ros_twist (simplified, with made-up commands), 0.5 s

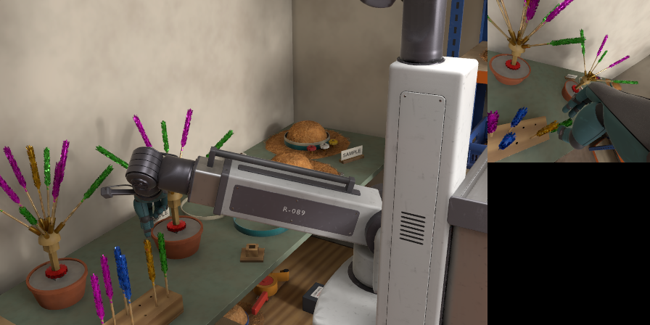R 568 190 1038, 1 0 -100, 71 -71 0, 24, tips 15 28 122, 24 67 123, 6 67 123, -9 31 78, -18 32 71. Base. Camera -310 1002 1696, 54 -75 -40, -82 -57 -5

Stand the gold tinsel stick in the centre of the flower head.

twist: {linear: {x: 0.003, y: 0.007, z: -0.026}, angular: {x: 0.00, y: 0.00, z: 0.00}}
gripper: {position: 0.025}
thumb: {thumb_x: 0.000, thumb_y: 0.000, thumb_z: 0.000}
index: {index_x: 0.000, index_y: 0.000, index_z: 0.000}
middle: {middle_x: 0.000, middle_y: 0.000, middle_z: 0.000}
ring: {ring_x: 0.000, ring_y: 0.000, ring_z: 0.000}
little: {little_x: 0.000, little_y: 0.000, little_z: 0.000}
cmd_vel: {linear: {x: 0.000, y: 0.000}, angular: {z: 0.000}}
